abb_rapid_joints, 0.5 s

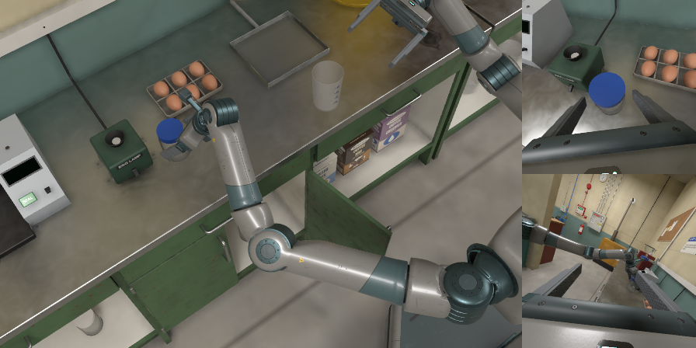R joints 76 17 -28 73 123 -81 119, 659 6 950, -22 97 -7, 92 23 31, 128. L joints 84 41 -50 67 41 -90 -141, 852 518 763, 57 30 -76, 47 -88 0, 110. Torso joints 483. Camera -40 767 1992, 46 -25 -85, -57 -82 -6
T_ROB_R: MoveAbsJ [76.1,16.7,-28.0,72.6,122.8,-81.3,119.2], vmax, fine, tool0;
T_ROB_R: g_MoveTo 128.0;
T_ROB_L: MoveAbsJ [84.0,41.2,-50.0,66.8,41.4,-90.1,-141.4], vmax, fine, tool0;
T_ROB_L: g_MoveTo 110.0;
Set_torso [482.5];

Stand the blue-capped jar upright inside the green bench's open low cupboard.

T_ROB_L: MoveAbsJ [83.1,39.4,-50.5,60.5,40.2,-84.5,-143.6], vmax, fine, tool0;
